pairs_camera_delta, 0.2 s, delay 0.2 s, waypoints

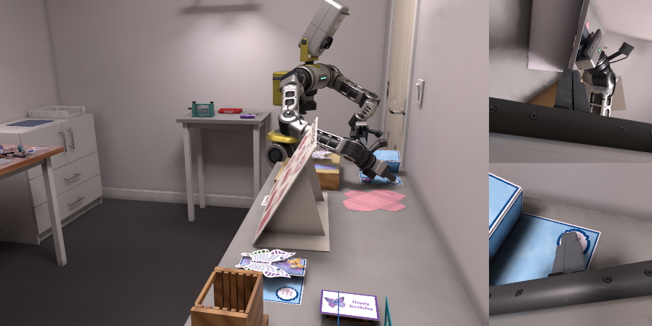R 541 54 1480, 80 46 38, 29 26 -92, 0. L 481 -55 1611, -8 61 -79, -10 -79 -60, 0. Base. Camera 488, -2 -96 -28

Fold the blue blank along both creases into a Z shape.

R: position x=-1 y=-17 z=-3 rotation rx=-0.2 ry=-9.0 rz=-1.7 | L: position x=-5 y=+31 z=-13 grip=+1 | base forward=+0 left=+0 turn_left=+0.0
